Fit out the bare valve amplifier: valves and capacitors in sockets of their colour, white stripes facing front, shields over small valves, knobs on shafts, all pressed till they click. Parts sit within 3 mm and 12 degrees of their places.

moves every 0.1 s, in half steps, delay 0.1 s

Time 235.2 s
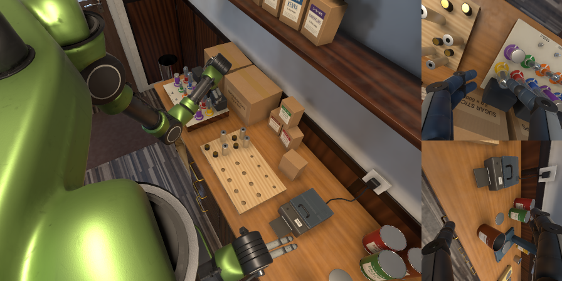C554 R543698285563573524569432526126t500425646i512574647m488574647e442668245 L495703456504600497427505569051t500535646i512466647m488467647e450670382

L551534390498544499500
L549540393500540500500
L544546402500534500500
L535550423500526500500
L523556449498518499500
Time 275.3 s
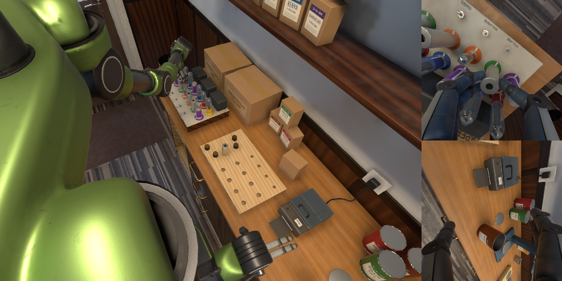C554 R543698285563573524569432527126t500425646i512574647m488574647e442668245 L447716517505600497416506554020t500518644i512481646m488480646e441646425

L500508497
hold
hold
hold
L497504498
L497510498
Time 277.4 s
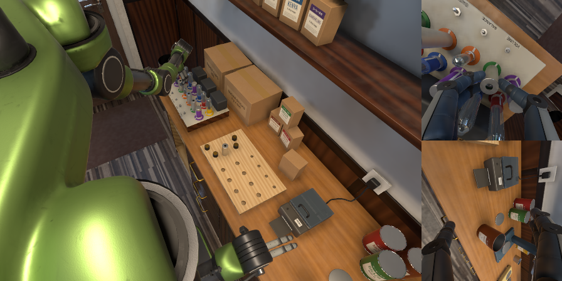C554 R543698285563574524569432527126t500425646i512574647m488574647e442668245 L446719517505600497416506554020t500518644i512481646m488480646e441645425

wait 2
L498496496t500485494i500513496m500513496
L498498496t500500499i500501500m500501500
Lt500501500i500499500m500499500
L498494496t500502500i500498500m500497500
L498482496t500503500i500497500m500496500
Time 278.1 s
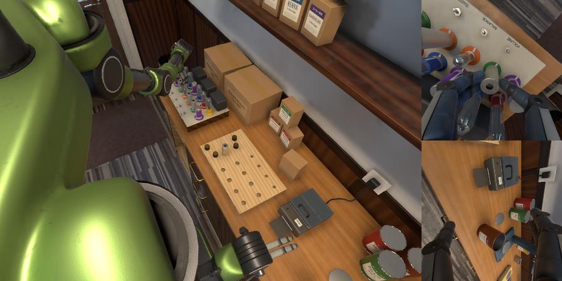C554 R543698285563573524569432526126t500425646i512574647m488574647e442668245 L446719517505600497416506554025t500521644i512479647m488477646e441645426

L499466494t500508500i500491500m500492500
L506450487501502498500t500513501i500488500m500488500
L514442473500504500500m500492500
L527446450500508500500
L541456425500510500500
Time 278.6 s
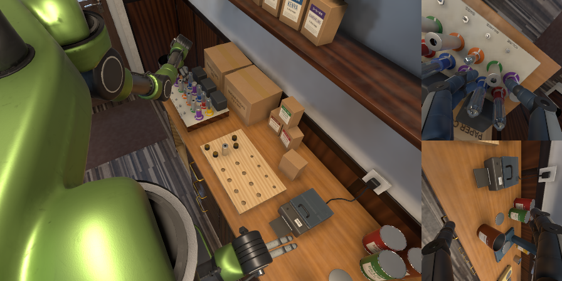C554 R543698285563573524569432527126t500425646i512574647m488574647e442668245 L448710513505600498417505555050t500534645i512467647m488467646e441651420

L553474404498512499500
L561486390498514499500t500501500
L563496384498516499500
L566502381499520502500
L566506381499520502500
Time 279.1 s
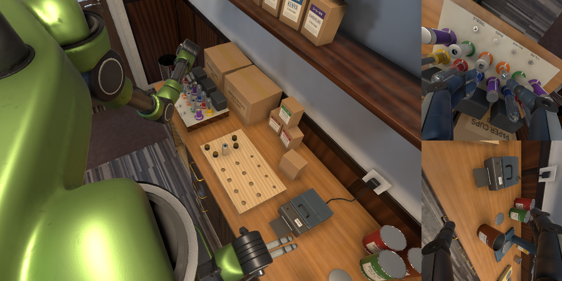C554 R543698285563574524569432527126t500425646i512574647m488574647e442668245 L463707488504600497425505566051t500535645i512467647m488466646e443664401

L567506382497522500500
L566506384498522499500
L566506384498522499500
L565506383498522499500
L565504383498522499500
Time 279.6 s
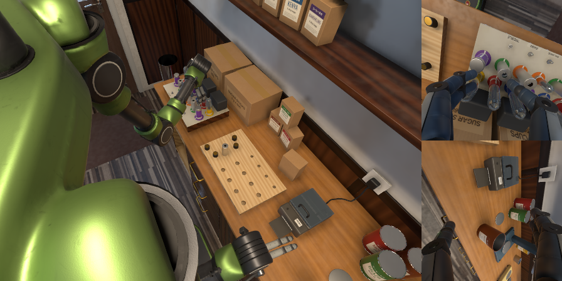C554 R543698285563573524569432527126t500425646i512574647m488574647e442668245 L476708466504600496435505576051t500535645i512467647m488466646e442671382

L565504383500522500500
L566506384500522500500
L566506384498522499500
L566506384498522499500
L566506384498520499500
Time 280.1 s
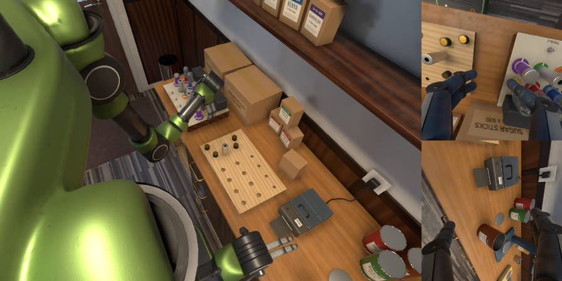C554 R543698285563574524569432526126t500425646i512574647m488574647e442668245 L491710441503600496449505586051t500535645i512467647m488466646e439674369

L565506383498518499500
L563508384498518499500
L562512389498516499500
L557520399498514499500
L548528413497510500500
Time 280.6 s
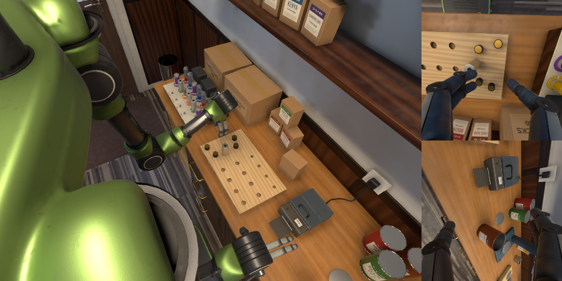C554 R543698285563573524569432526126t500425646i512574647m488574647e442668245 L505712416502600496460505592051t500535645i512467647m488466646e437675363

L534538438
L523546462498504499500
L509544482
L502536494
L498522499
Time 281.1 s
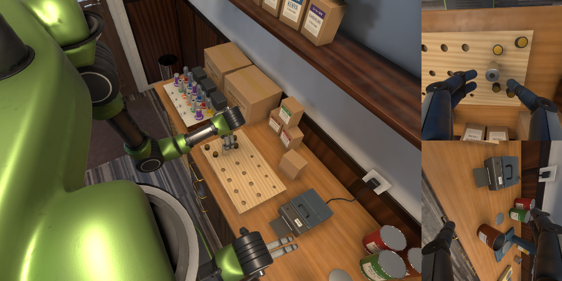C554 R543698285563574524569432526126t500425646i512574647m488574647e442668245 L510721408502600495463505593051t500535645i512467647m488466646e436675361

L498510499
hold
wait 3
L497498500
L496500502
hold
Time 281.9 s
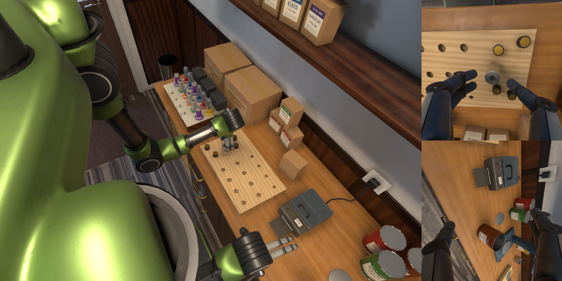C554 R543698285563574524569432526126t500425646i512574647m488574647e442668245 L510722408503600495463506593051t500535645i512467647m488466646e436675361

hold
hold
L498504499t500496500i500504500m500504500
L498512499t500495500i500505500m500505500
L498522499t500495500i500505500
L497528500499500502500t500495500i500505500m500505500
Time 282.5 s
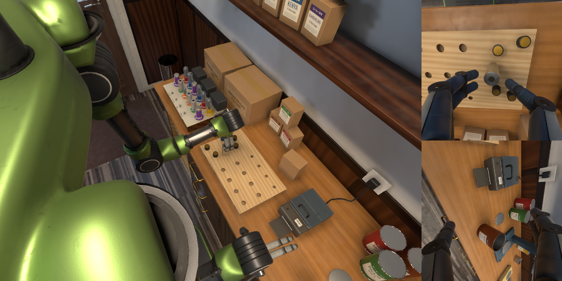C554 R543698285563573524569432526126t500425646i512574647m488574647e442668245 L510724408502600495463506593043t500531645i512471647m488470646e436675361

L497528500t500495500i500505500m500505500
L497524500t500495500i500505500m500505500
L498514499t500495500i500505500m500505500
Lt500495500i500505500m500505500
Lt500495500i500505500m500504500
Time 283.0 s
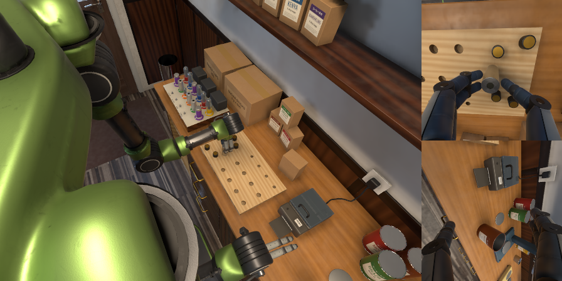C554 R543698285563574524569432526126t500425646i512574647m488574647e442668245 L510729408502600494463506593027t500522645i512478647m488478646e436675361

Lt500495500i500505500m500504500
Lt500501500i500506500m500501500
L497496500t500494498i500505498m500505499
L495488503t500481492i500514494m500514495
L488476509500498500500t500476489i500516493m500517494
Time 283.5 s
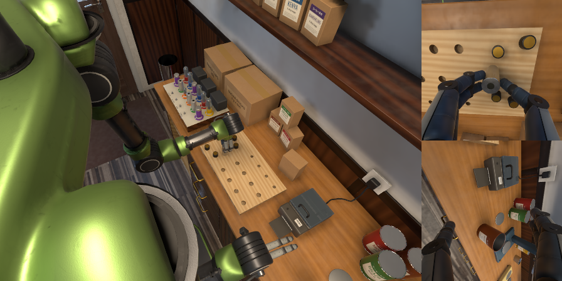C554 R543699285563574524569432526126t500425646i512574647m488574647e442668245 L510728408502600494463506593023t500520645i512482646m488480646e436675361

L474468523500494500500t500478490
L459464542501490498500i500517494m500517494
L440462562501486498500m500518493
L425460579500482500500
L415460588500478500500
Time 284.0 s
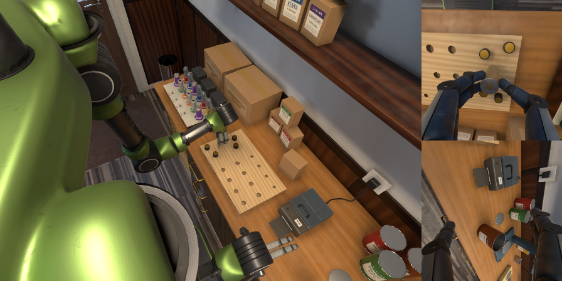C554 R543698285563573525569432526126t500425646i512574647m488574647e442668245 L499720420503600494454506589021t500519644i512481646m488480646e433675361

L411462593500474500500t500477490i500520492m500520492
L410462595502470501500t500474488i500522491m500523491
L410462595502468501500t500471485i500524489m500525489
L410462595502466501500
L410462595502466501500
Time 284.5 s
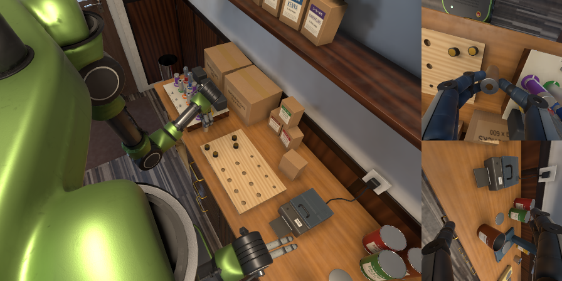C554 R543698285563573525569432526126t500425646i512574647m488574647e442668245 L481713439504600495437507578020t500518644i512482646m488480646e434675365

L410462595502464501500t500472486
L410462595502464501500
L410462595502464501500
L411462593500464503500
L417460598500466503500
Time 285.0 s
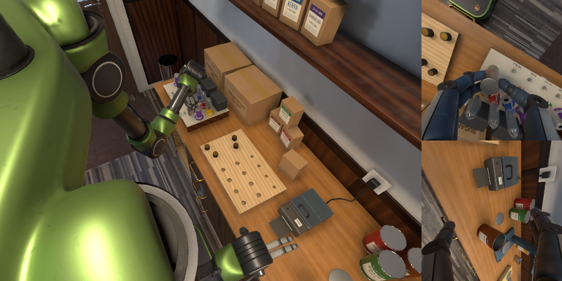C554 R543698285563573525569432526126t500425646i512574647m488574647e442668245 L462705460505600496419507558020t500518644i512482646m488480646e437673378

L424460603502468501500
L438462607502470501500
L454462609502472501500
L480466609500474500500
L500468610500478500500
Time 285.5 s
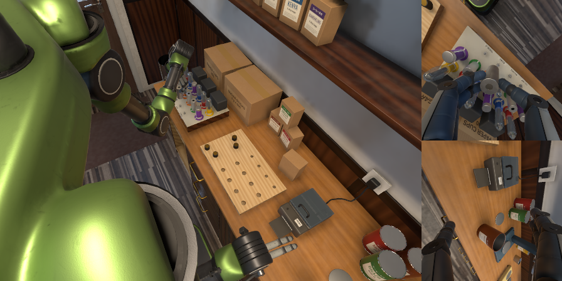C554 R543698285563573524569432526126t500425646i512574647m488574647e442668245 L450697486506600497407507537020t500518644i512482646m488480646e439665399

L515476601502482501500
L522484589502486501500
L518500565503490500500
L512512543503494500500
L507524521
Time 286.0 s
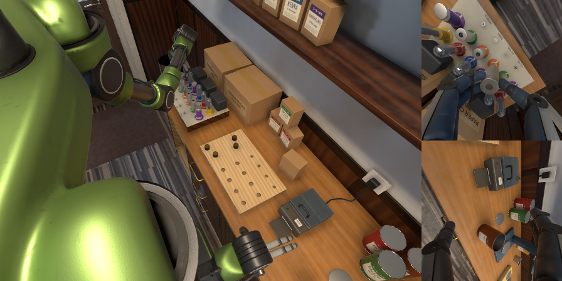C554 R543698285563574524569432527126t500425646i512574647m488574647e442668245 L453696502506600498404506529020t500518644i512482646m488480646e443654416

L502524507
L501518498
hold
hold
hold
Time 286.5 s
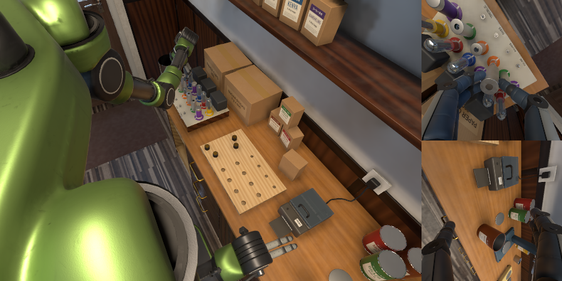C554 R543698285563573524569432527126t500425646i512574647m488574647e442668245 L454700503506600498404506528020t500518644i512482646m488480646e444653416

hold
hold
hold
L498496496
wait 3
L500506497
L500518497498498499500
L500528497
L500536497
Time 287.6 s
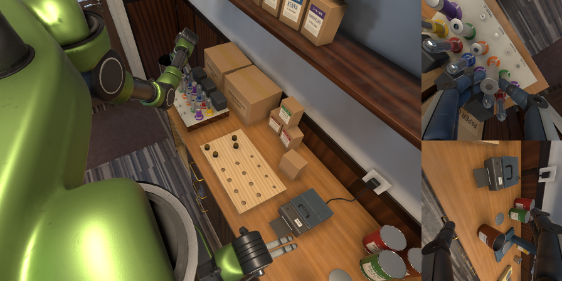C554 R543698285563573524569432526126t500425646i512574647m488574647e442668245 L454702503506600498404506528020t500518644i512482646m488480646e444653416

L500542497
L498546496
L500546497t500473487i500525489m500526488
L500542497
L500532497
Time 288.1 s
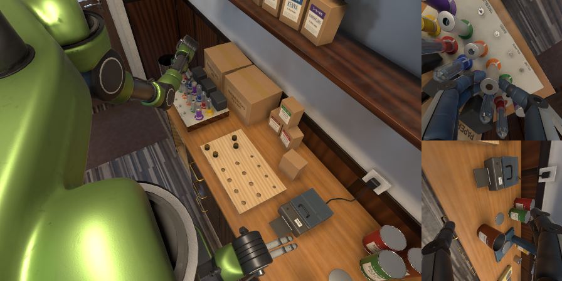C554 R543698285563573524569432527126t500425646i512574647m488574647e442668245 L454713503506600498404506527020t500519644i512482646m488480646e444653416

L500522497
hold
L498504496
hold
hold
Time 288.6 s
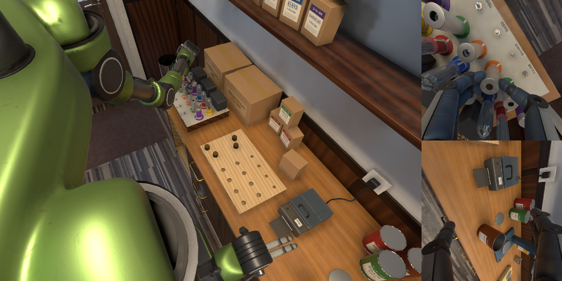C554 R543698285563573524569432527126t500425646i512574647m488574647e442668245 L454716503506600498404506527020t500519644i512482646m488480646e444653416

hold
L500498497503502500500
L500500497
L500504497
L498506499
L498508499
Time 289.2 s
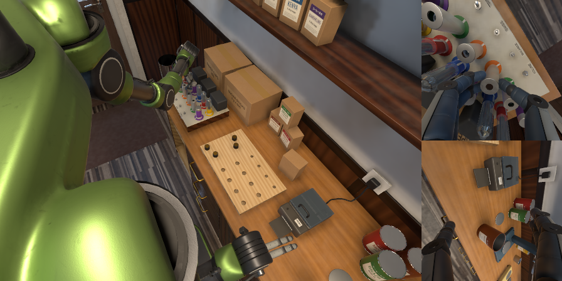C554 R543698285563573524569432527126t500425646i512574647m488574647e442668245 L454717503506600499404506528020t500519644i512482646m488480646e443654416

L498508499
hold
L500502497
hold
hold
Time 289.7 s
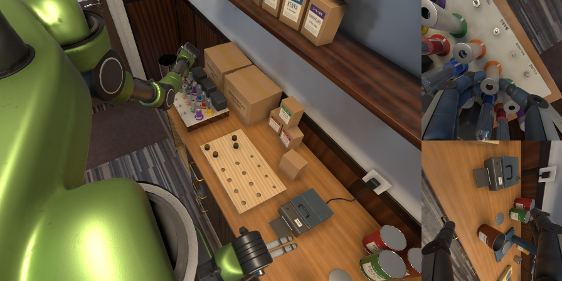C554 R543698285563573524569432527126t500425646i512574647m488574647e442668245 L454718503506600499404506528020t500519644i512482646m488480646e444654416

L497504495
L495510493
L495514493
L497514495
L498520496
L498524496
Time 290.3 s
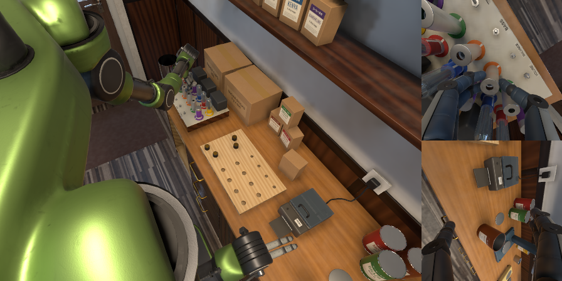C554 R543698285563573524569432526126t500425646i512574647m488574647e442668245 L454719503506600499404506528020t500519644i512482646m488480646e443654416

hold
Lt500471485i500523490m500524491
hold
hold
L498506496
L498492496
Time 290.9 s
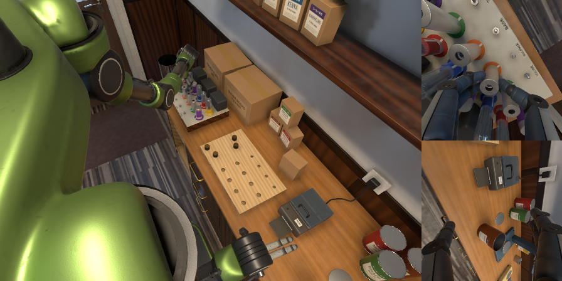C554 R543699285563573525569432526126t500425646i512574647m488574647e442668245 L453720503507600500404506528020t500518643i512482646m488480646e443654416

L498490496
hold
hold
hold
hold
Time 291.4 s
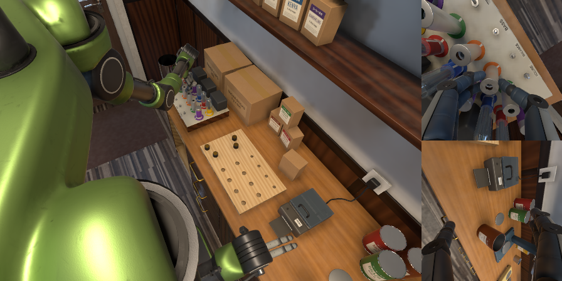C554 R543698285563574524569432527126t500425646i512574647m488574647e442668245 L453719503506600499404507528020t500518643i512482646m488480646e443654415

hold
L498496496t500485494i500513496m500513496
L498498496t500501500i500501500m500501500
Lt500501500i500499500m500499500
L498494496t500502500i500498500m500498500
L498480496t500503500i500497500m500497500
L498464496t500508501i500491500m500493500
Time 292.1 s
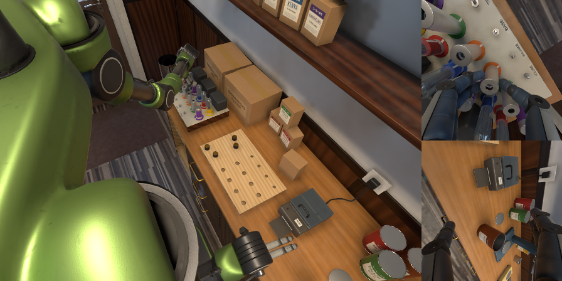C554 R543698285563573524569432526126t500425646i512574647m488574647e442668245 L453719502506600499404506528027t500521644i512479647m488476647e443654415

L502440491500506500500t500509501i500491500m500492500
L504424482500510500500m500495500
L509426466500516500500t500504501
L513442449500518500500
L521468428500522500500
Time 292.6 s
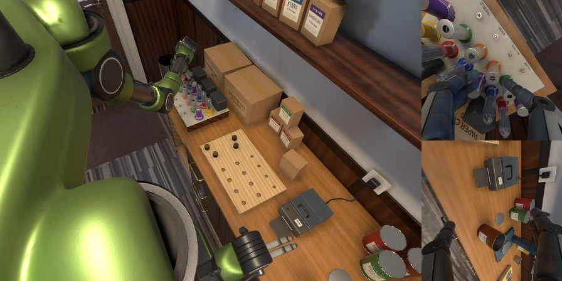C554 R543698285563573524569432527126t500425646i512574647m488574647e442668245 L454706499506600499406506535043t500530645i512470647m488470647e443658410

L532492408500526500500
L550510394500532500500
L564516390500536500500
L578518391500542500500
L586520395499544502500
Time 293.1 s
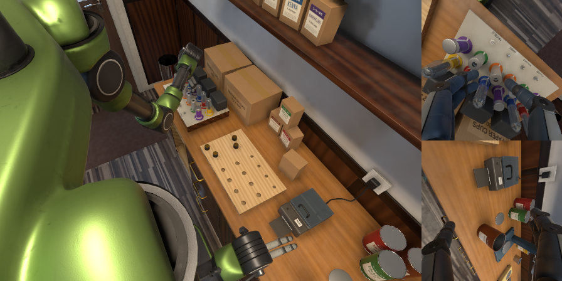C554 R543698285563573524569432526126t500425646i512574647m488574647e442668245 L464706479505600498416506555044t500531646i512470647m488470647e442668391

L589520397497546500500
L592520400498546499500
L594520401498548499500
L595520402498548499500
L597518403498548499500
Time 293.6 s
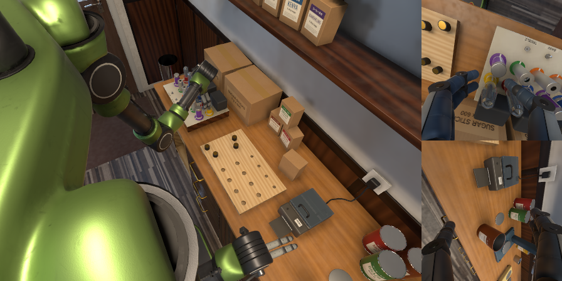C554 R543698285563574524569432527126t500425646i512574647m488574647e442668245 L485710457504600496440506580044t500531646i512470647m488470647e442672377

L600518409498546499500
L605518415498544499500
L609518423498542499500
L608522435500538497500
L602530445500532497500
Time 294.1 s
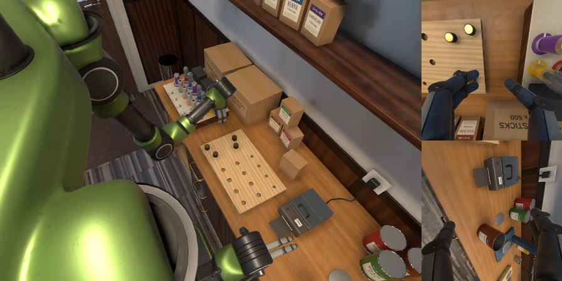C554 R543698285563574524569432526126t500425646i512574647m488574647e442668245 L510715438501600494473506596044t500531646i512470647m488470647e446673372

L583548459498526499500
L562566470498522499500
L538576481500518500500
L519576489501512498500
L508560496
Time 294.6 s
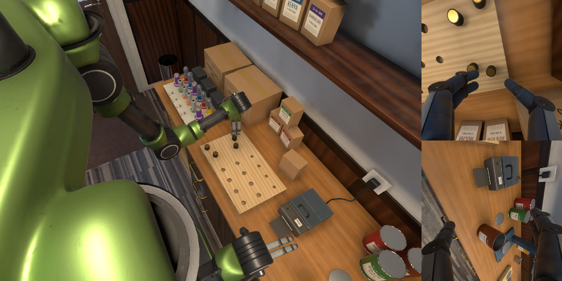C554 R543698285563574524569432526126t500425646i512574647m488574647e442668245 L523727432500600494488506599044t500531646i512470647m488470647e451671372

L501544498
L498524499
hold
hold
hold
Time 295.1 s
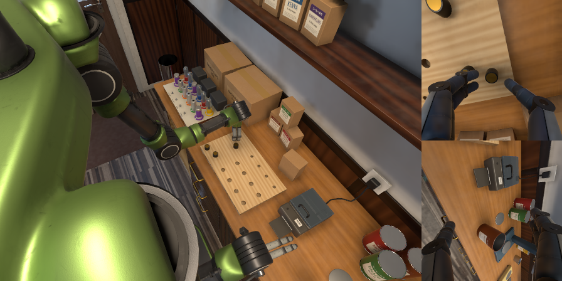C554 R543698285563573524569432526126t500425646i512574647m488574647e442668245 L523735431501600494490506599044t500531646i512470647m488470647e451671372

hold
hold
hold
L499500502
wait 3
L500502500498502499500t500495500i500504500m500505500
L500508500i500505500m500506500
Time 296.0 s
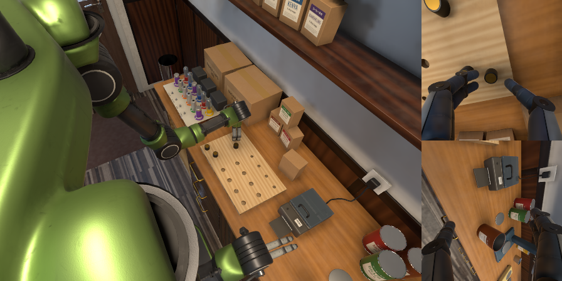C554 R543698285563573524569432526126t500425646i512574647m488574647e442668245 L523735432501600494490506599043t500530646i512470647m488470647e451671373

L500516500t500495500i500505500
L498520499t500495500i500505500m500506500
L498520499t500495500i500505500m500506500
L498516499t500495500i500505500m500506500
L498510499t500495500i500505500m500506500
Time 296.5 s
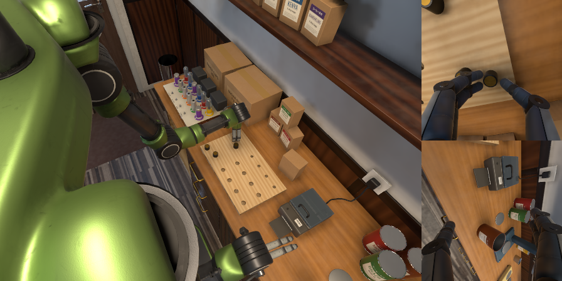C554 R543698285563573524569432526126t500425646i512574647m488574647e442668245 L524739432501600493491507599026t500522646i512478647m488480647e452671373

Lt500495500i500505500m500506500
Lt500495500i500505500m500506500
L498500499t500495498i500504499m500505498
Lt500483492i500513495m500513494
L498498499t500472485i500521491m500522490
L498482499t500470483i500524489m500524488
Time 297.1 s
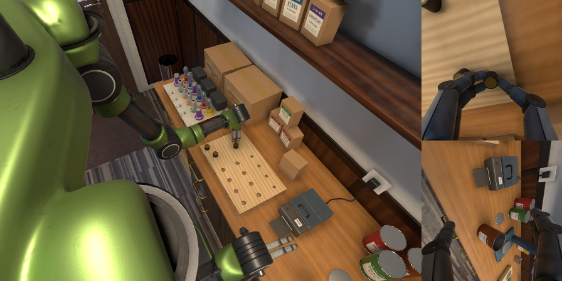C554 R543698285563573524569432526126t500425646i512574647m488574647e442668245 L524740432501600493491507599016t500516644i512482646m488484646e452671373

L498464499m500525488
L497436500t500473485i500525489
L494414501500498500500t500474486
L486396504
L477390507499498502500
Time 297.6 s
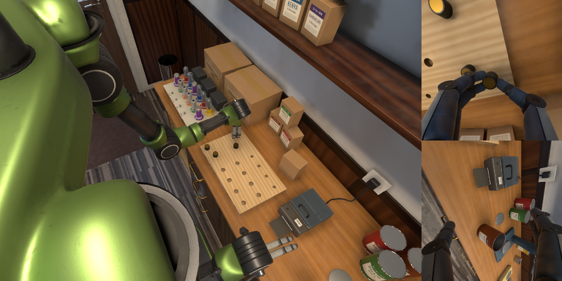C554 R543698285563573524569432526126t500425646i512574647m488574647e442668245 L523729432501600493490507599015t500515643i512482646m488484646e451672372

L460402512499498502500
L442420518499496502500
L422448528
L406470538500496500500
L397486553
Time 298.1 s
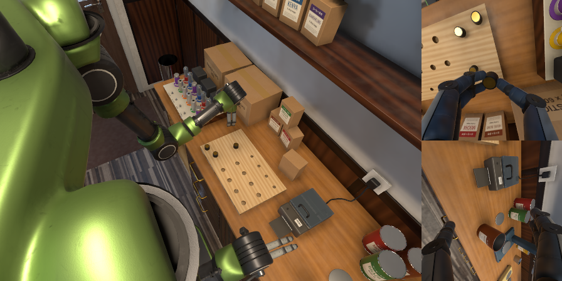C554 R543699285563574525569432526126t500425646i512574647m488574647e442668245 L512711436501600493488507599015t500515643i512482646m488484646e445673372

L389492566500496500500
L391492580
L393492586500496500500
L398492593502496501500
L400492597502494501500
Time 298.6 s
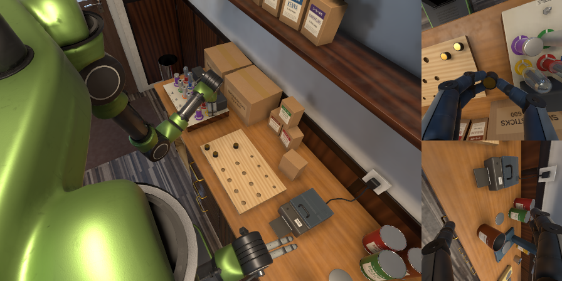C554 R543698285563573525569432526126t500425646i512574647m488574647e442668245 L489709452502600492485508599015t500515643i512482646m488484646e439674374

L403492600502494501500
L403492600
L403492600502496501500
L402492598502496501500t500474487i500525488m500526487
L402492598502494501500
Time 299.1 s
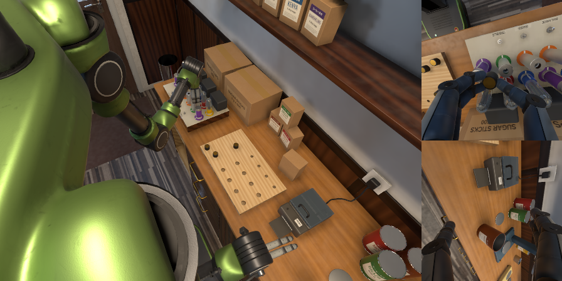C554 R543698285563573525569432526126t500425646i512574647m488574647e442668245 L468708474502600492482508598015t500515643i512482646m488484646e438671385

L403490600
L403492600502496501500
L405494598503496500500
L407502595
L413514587
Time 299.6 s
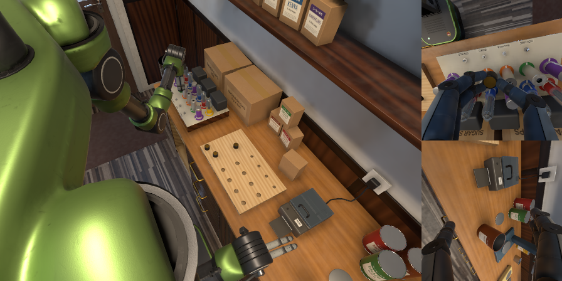C554 R543698285563573525569432527126t500425646i512574647m488574647e442668245 L448707496502600492479508597015t500515644i512483646m488485646e434665401

L427530573502498501500
L444548555
L463560534502498501500
L478566518
L492558507
